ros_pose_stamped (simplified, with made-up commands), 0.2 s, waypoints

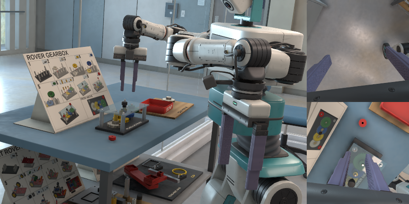R 366 -371 981, 0 0 -100, -96 27 0, 34. L 314 517 994, 0 0 -100, 0 -100 0, 128. Base. Camera 757 1340 1351, -27 -93 -23, -96 26 8
right_pose: {position: {x: 0.3663, y: -0.3705, z: 0.9815}, orientation: {x: 0.604, y: -0.797, z: 0.002, w: 0.001}}
right_gripper: {position: 0.0340}
left_pose: {position: {x: 0.3137, y: 0.5166, z: 0.9940}, orientation: {x: -1.000, y: 0.000, z: 0.000, w: 0.000}}
left_gripper: {position: 0.1280}
base: {forward: 0.0000, left: 0.0000, turn_left: 0.000}

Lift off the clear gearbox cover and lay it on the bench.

right_pose: {position: {x: 0.3791, y: -0.3309, z: 0.9815}, orientation: {x: 0.770, y: -0.637, z: 0.002, w: 0.001}}
base: {forward: -0.0002, left: 0.0000, turn_left: 0.000}
